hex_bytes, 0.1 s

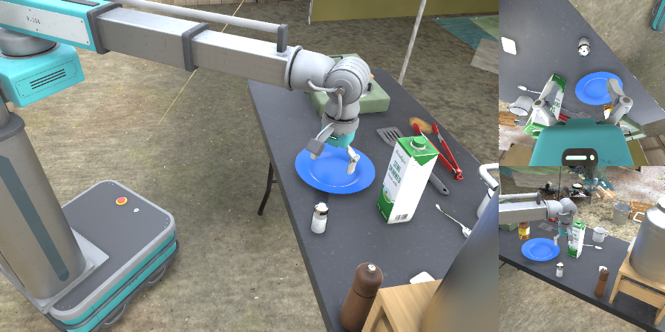R 176 502 604, 0 100 0, -81 0 58, 70. Camera 719, 0 64 77, 100 0 0

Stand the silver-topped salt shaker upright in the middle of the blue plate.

80180088080080080000A
